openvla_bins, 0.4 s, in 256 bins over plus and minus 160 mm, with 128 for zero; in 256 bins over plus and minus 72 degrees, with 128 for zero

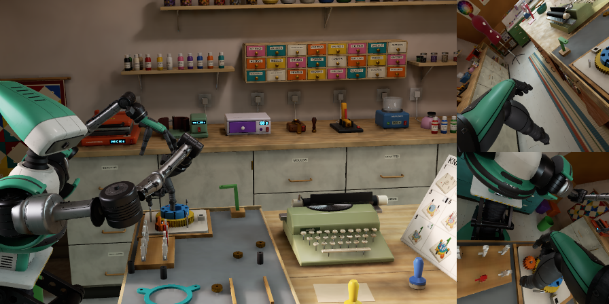R -207 161 1807, 1 98 22, -86 -11 50, 47, tips 15 4 125, 15 88 125, 6 44 75, -10 40 66, -22 39 60. L -263 0 2189, 2 98 22, -100 4 -7, 96, tips 15 12 123, 21 -106 124, 4 -106 125, -13 -107 122, -28 -104 102. Base. Camera 701, -2 -97 -23

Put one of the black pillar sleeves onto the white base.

137 144 52 129 180 140 61 128 140 128 128 114 128 128 128 128 128 128 128 128 128 128 128 128 128 128 128 128 255 128 128 128 128 128 128 128 128 128 128 128 128 128 128 128 128 128 128
